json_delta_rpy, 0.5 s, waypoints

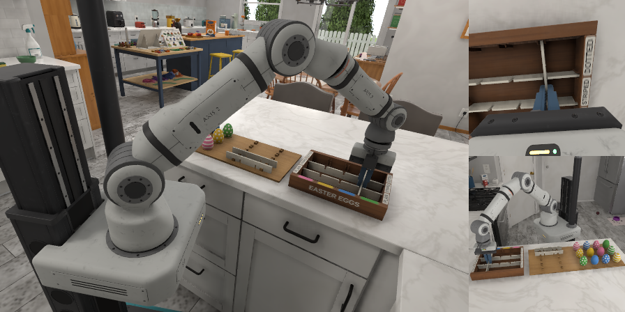R 634 289 31, 0 0 -100, 92 -39 0, 3. Base. Camera 322 -434 475, -11 87 -48, 99 15 6

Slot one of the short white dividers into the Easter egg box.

{"arm": {"position": {"x": -0.1, "y": 0.8, "z": -0.6}, "rotation": {"roll": -0.5, "pitch": -0.1, "yaw": 0.0}, "grip": 0.19}, "base": {"forward": 0.4, "left": 0.0, "turn_left": 0.0}}
